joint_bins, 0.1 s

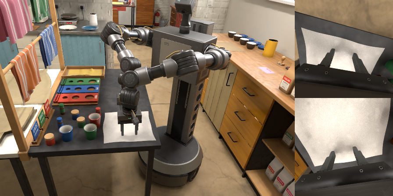R joints 107 -2 -120 89 -60 18 -48, 517 -17 24, 0 0 -100, 75 -66 0, 56. L joints 104 2 -124 67 -63 25 26, 622 102 24, 0 0 -100, 76 -65 0, 56. Torso joints 625. Base. Camera 1200 661 722, -67 -53 -52, -65 76 5

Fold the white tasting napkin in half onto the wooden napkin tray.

127 128 128 129 128 127 128 130 127 128 128 129 128 127 129 130 128 128 128 128
